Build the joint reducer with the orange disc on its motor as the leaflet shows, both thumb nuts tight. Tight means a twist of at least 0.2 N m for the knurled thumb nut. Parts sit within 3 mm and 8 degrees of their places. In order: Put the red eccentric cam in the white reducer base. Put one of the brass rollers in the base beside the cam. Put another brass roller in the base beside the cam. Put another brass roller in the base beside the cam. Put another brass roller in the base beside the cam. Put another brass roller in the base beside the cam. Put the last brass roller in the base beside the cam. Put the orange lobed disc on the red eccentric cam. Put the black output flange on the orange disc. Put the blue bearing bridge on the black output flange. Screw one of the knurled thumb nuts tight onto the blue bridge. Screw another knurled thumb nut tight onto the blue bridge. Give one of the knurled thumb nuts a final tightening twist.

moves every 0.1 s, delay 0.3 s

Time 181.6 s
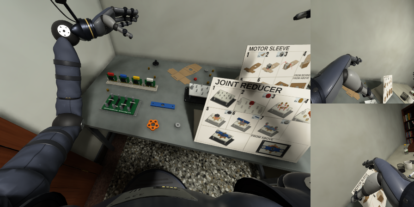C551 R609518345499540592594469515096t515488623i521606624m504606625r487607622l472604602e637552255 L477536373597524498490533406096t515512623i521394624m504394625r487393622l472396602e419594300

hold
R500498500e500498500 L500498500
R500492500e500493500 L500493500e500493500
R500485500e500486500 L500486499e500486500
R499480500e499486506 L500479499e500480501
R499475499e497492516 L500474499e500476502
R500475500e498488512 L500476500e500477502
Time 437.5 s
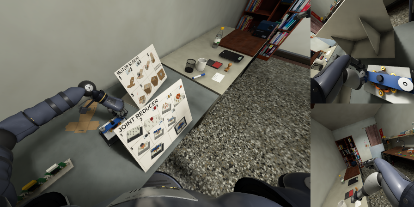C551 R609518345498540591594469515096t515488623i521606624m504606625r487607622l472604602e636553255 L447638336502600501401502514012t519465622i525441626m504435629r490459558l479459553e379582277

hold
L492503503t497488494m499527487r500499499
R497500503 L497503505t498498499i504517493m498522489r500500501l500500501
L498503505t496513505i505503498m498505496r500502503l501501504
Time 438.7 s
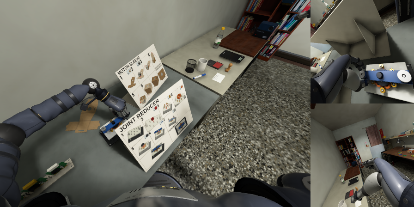C551 R609518345499540591594469515096t515488623i521606624m504606625r487607622l472604602e637550252 L449639336500600500403500523036t515478624i524429626m506426624r490460565l478460557e383583280

L500500502500483500500t500499500m500501500
L501499501500484500500
L501500501500484500500
L501500502501483500500l501500500
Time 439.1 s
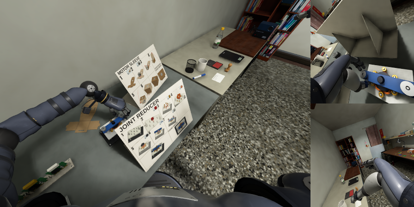C551 R609518345498540592594469515096t515488623i521606624m504606625r487607622l472604602e637552254 L449639337500600500400500502036t515479624i524429626m506427625r490459566l478460559e380582277

L501500502501484499500
L501500500500491499500
L499500500500497500500
hold
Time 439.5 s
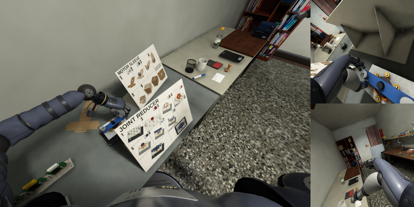C551 R609518345499540592594469515096t515488623i521606624m504606625r487607622l472604602e637552254 L449639338500600500403500476035t515478624i524429626m506428625r490459566l478461559e377581274

hold
hold
Lt500495500i500507500m500505500
hold
Li500507500m500505500
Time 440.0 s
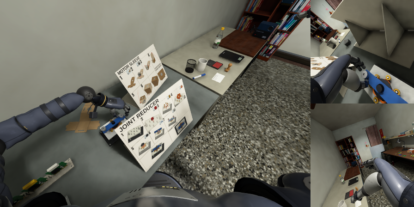C551 R609518345499540592594469515096t515488623i521606624m504606625r487607622l472604602e637552254 L449639338500600500405500468035t515478624i524429626m506428625r490459566l479461559e376581272

Lt500496500i500507500m500505500
Lt500501500i500507500m500505500
Lt500501500i500507500m500505500
Li499502499m500505500
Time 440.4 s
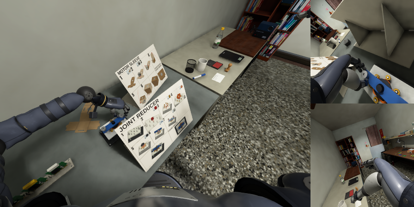C551 R609518345499540592594469515096t515488623i521606624m504606625r487607622l472604602e637552254 L449639338500600500405500468025t515475624i524436626m506433625r490459566l479461559e376581272

Lm500505500
Lm500505500
Lm500505500
Lt500497500m500501500
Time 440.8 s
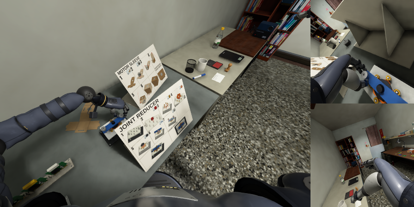C551 R609518345499540592594469515096t515488623i521606624m504606625r487607622l472604602e637552254 L450638338500600500405500468022t515476625i524439626m506439625r490459566l479461559e376581272

Lt501485497i499508498m500506497r500500498l500500499
Lt503471491i498514495m499512493r500500497l500500497
Li498515495l501500497
L499500498500501500500t503472490i497516494m499514493r500500497
L497500496500503500500m500513494r500500497l501499498
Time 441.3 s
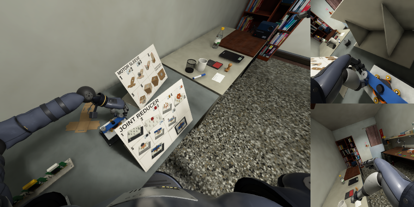C551 R609518345499540592594469515096t515488623i521606624m504606625r487607622l472604602e637552254 L449639338500600500405500468018t515474625i524439626m506442626r490459566l479461559e376581272

L494500494500505500500t504472490i496518493l501499498
L492501492499508501500t505469488i496521492m501515492r500500497l500500498
L490501491499512501500t505468486i496524490m500518490r500500497l500500498
R497498498 L488501490499515501500t505466484i496524490l500500498
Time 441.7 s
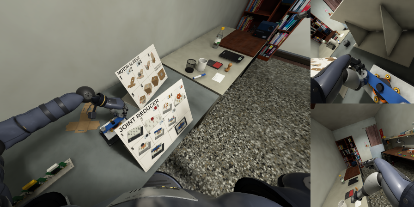C551 R609518345499540591594469515096t515488623i521606624m504606625r487607622l472604602e637552254 L449638338501600501404501471015t514471624i524438626m505443625r490460562l479460555e376581271

L487502488498513501500m497521489r500499497l500499498
L488502486498508501500t504470486
R495496494
Lr500499498l500499499
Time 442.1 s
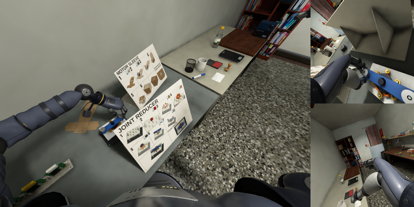C552 R609519345498541591594469515096t515488623i521606624m504606625r487607622l472604602e636553254 L447638337501600502401502487014t516466623i528434627m510439627r490460559l479460553e376581271

hold
R497497495 L490502487497499502500
L491502484498496503500r499498499
R497496493 L491502482498494503500
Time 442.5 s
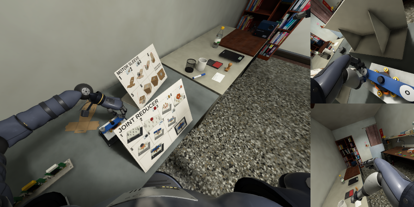C552 R608519346498541591594469515096t515488623i521606624m504606625r487607622l472604602e636554256 L446638337502600502400502491014t515463622i526431627m506438627r490458557l478459551e376581272

L492502481497493502500
L494503480497494501500
hold
L494502482497501502500
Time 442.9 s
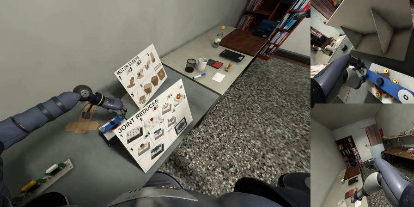C552 R609519345499541591594469515096t515488623i521606624m504606625r487607622l472604602e636553254 L446638336501600503402502482014t512463622i526431627m506436628r490457556l478459551e375581270

R498496493
hold
hold
L495503482497505502500
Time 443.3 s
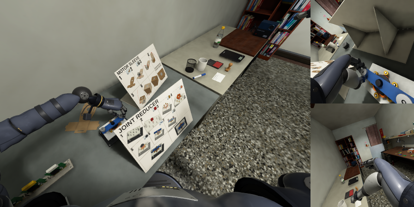C552 R609519345498541591594469515096t515488623i521606624m504606625r487607622l472604602e636552253 L447638336501600503403502476014t511462622i526432627m506435628r490457556l478459551e374580268

L496504481497508502500
L497503480496509501500e500497502
R498497493 L497503480496509501500
hold
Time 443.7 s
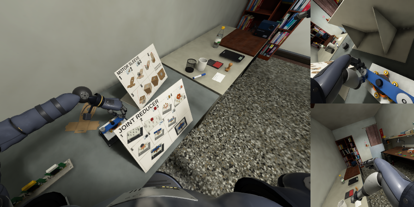C552 R609519345498541591594469515096t515488623i521606624m504606625r487607622l472604602e636552253 L447638336501600504402502479014t511462622i526432627m506435628r490457556l478459551e374580268

L497503482497504502500
hold
hold
L495503482496508501500
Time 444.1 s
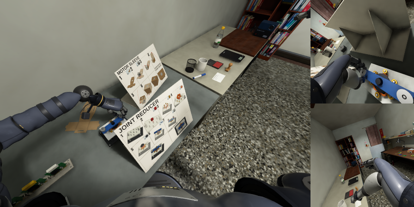C552 R609519345499541591594469515096t515488623i521606624m504606625r487607622l472604602e637551252 L447638336502600503401502486013t510463622i526435627m505434628r490457556l478459551e375580270

L493503482496514502500
L491503482497516502500
L490504482497517502500
R496496493 L489504482497516502500
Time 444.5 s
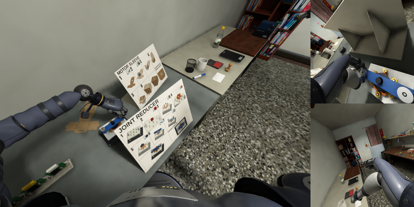C552 R609519345499541591594469515096t515488623i521606624m504606625r487607622l472604602e637551252 L447638336502600503400502492014t510463622i526435627m504434628r490457556l478459551e375580270

L488504482497514502500
R495495494 L488504481496510502500
hold
hold
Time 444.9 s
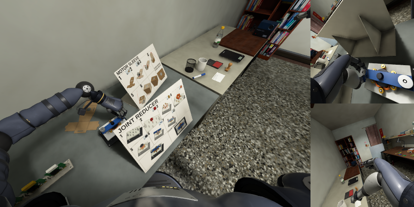C552 R609519345498541591594470515096t515488623i521606624m504606625r487607622l472604602e636551252 L446638336502600504401502511014t513463622i526433627m504434628r490457556l478459551e377581274

hold
L493503488t504480491i495522493m502521490
L498502495t501493498i498508499m501508498
L501501496t499500500i500499500m500499500
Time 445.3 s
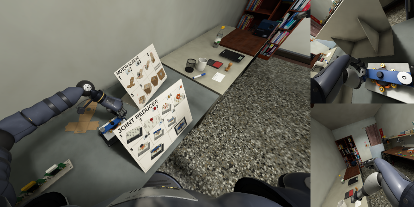C552 R609519345498541591594470515096t515488623i521606624m504606625r487607622l472604602e635553254 L446638336503600503401502515014t514462622i526432627m503434628r490457556l478459551e378581274

R499498496 L503501497t499501500i500498500m500497501
L504501497499502502500t500502500i500497500m500495500
R501500498 L505499497t500503499i500495499m500496499
R501500498 L505492499t501512500i499492498m501490497r500502504l500500503
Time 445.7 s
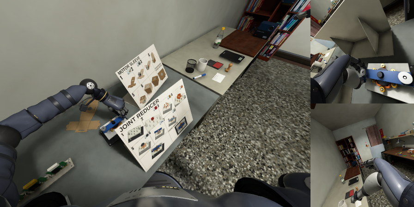C551 R609518345499540592594469515096t515488623i521606624m504606625r487607622l472604602e637553256 L448638338501600501401501516017t514465623i526431627m502435628r490457556l478459551e382582279

R501500499 L502485499500500500500t502514501i498496499m502494498r500501503l500501503
L494481494500496500500t502513501i498499499m503497498r500502507l501502506
Re500505505 L486483487500491500500t501505501r500501504l500501504
R499499500e499511510 L480488482500487500500t500499500m501502499r500500504l500500503
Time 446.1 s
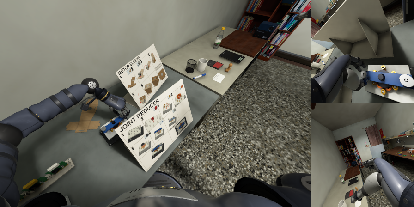C551 R609518345499540591594469515096t515488623i521606624m504606625r487607622l472604602e637549252 L449636337500600500402500518033t514474623i526425626m503426627r490458558l478459552e382582280

R498500501e499510509 L478494479500485499500i499501500m501501500r500500502l500500502
R499500501e499505504 L478498479500485499500t500498500r500500502
L479500480499485500500r500500502
L479501479499485500500r500500502l501500501
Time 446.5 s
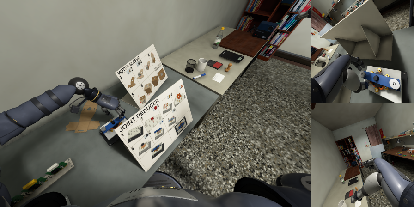C551 R609518345499540592594469515096t515488623i521606624m504606625r487607622l472604602e637550252 L443630331500600501400500503040t515481624i524426625m506426625r490459563l478460557e375578273

L479504479500486500500
L481510482500488500500r500501501
L486515487500491500500l500501501
R500500500 L492517493500495500500
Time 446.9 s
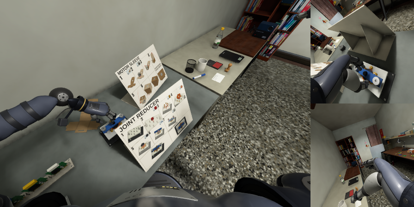C551 R609518345498540592594469515096t515488623i521606624m504606625r487607622l472604602e637552254 L433630322500600500402500480038t515480624i523426626m507426626r490459565l478460559e367572257

L498515498500498500500
L501511501
L503506502
L503502501
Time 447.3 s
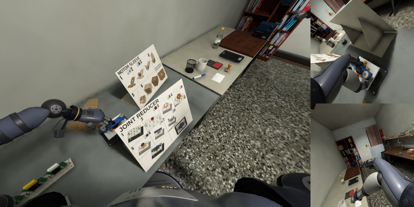C551 R609518345499540592594469515096t515488623i521606624m504606625r487607622l472604602e637552254 L428636317500600500405500468038t515480624i523426626m507426626r490460566l478461560e364568248

hold
L500500500
hold
Lt500497501i500505500m500505500
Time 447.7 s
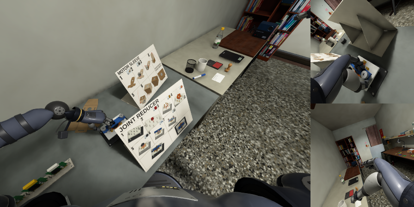C551 R609518345499540592594469515096t515488623i521606624m504606625r487607622l472604602e637552254 L429639317500600500405500468038t515480624i523426626m507426626r490460566l478461560e364570249

Lt500496501m500506500
Lt500496500i500506500
Lt500494500i500506500m500506500
Lt500494500i500506500m500506500
Lt500495500i500506500m500506500
Lt500501500i500506500m500506500
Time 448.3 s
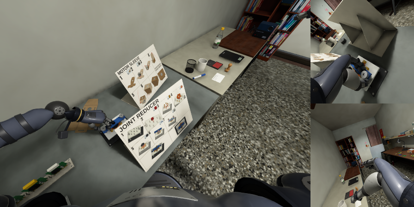C551 R609518345499540592594469515096t515488623i521606624m504606625r487607622l472604602e637552254 L429639318500600500405500468029t515476625i523432626m506432626r490460566l478461560e364570249

Li500504500m500506500
Lt500501499i500501499m500506499
Lt501490498i500505498m500503498
Lt502476493i499511496m499508495r500500498l501499498
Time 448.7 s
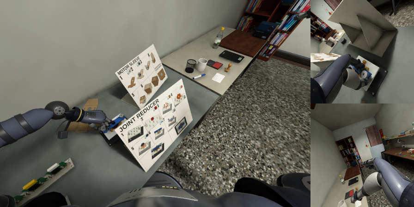C551 R609518345499540592594469515096t515488623i521606624m504606625r487607622l472604602e637552254 L429639318500600500405500468021t515475625i524438626m507439626r490460566l478461560e364570249

Lt503469490i498515495m499511494r500500497
Ll501499497
L498500497500502500500t503471489i496517494m499511495r500500497l501500497
L496500495500504500500t503467487i496519493m499512494r500500497
